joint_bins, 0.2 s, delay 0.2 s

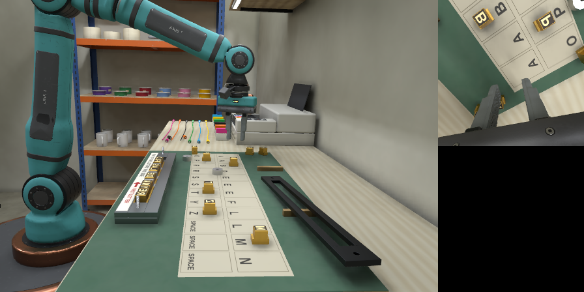R joints -10 2 111 -1 67 -75, 637 102 77, 0 -1 -100, -100 8 0, 32. Camera 777 -855 263, -19 96 -22, 98 20 3

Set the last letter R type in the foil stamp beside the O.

127 130 127 128 127 129 74
